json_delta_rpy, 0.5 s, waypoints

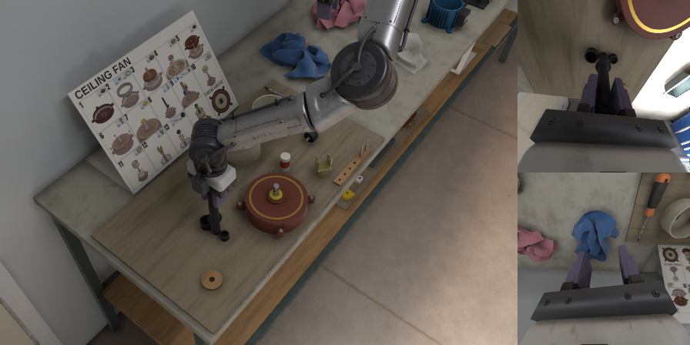R 60 -56 248, 0 0 -100, 67 74 0, 45. L 500 395 150, 0 0 -100, -57 82 0, 24. Base. Camera 615 1105 1105, -19 -60 -78, -96 30 0

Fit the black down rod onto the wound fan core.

{"right": {"position": {"x": 0.2, "y": -0.2, "z": 0.1}}, "left": {"position": {"x": 0.0, "y": 0.1, "z": 15.0}, "grip": 0.00}}
